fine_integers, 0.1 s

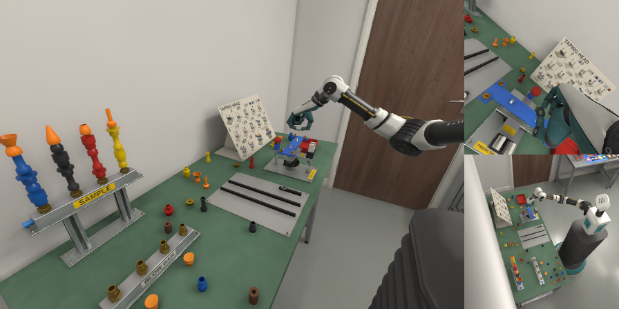R 517 -504 189, -1 1 -100, 100 8 -1, 9, tips 17 30 106, 18 64 108, 6 44 67, -10 41 60, -21 40 54. Base. Camera 295 390 510, 48 -75 -44, -84 -54 -1
51701,-50388,18947,-21228,-22951,-69,864,1712,3027,10649,1760,6392,10766,636,4392,6745,-981,4132,5983,-2115,4009,5437,0,0,0

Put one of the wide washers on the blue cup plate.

52588,-52700,16120,-21199,-23074,-64,0,1721,3434,10539,1807,6001,10579,636,4391,6547,-981,4230,5834,-2118,4118,5279,-10,0,-2
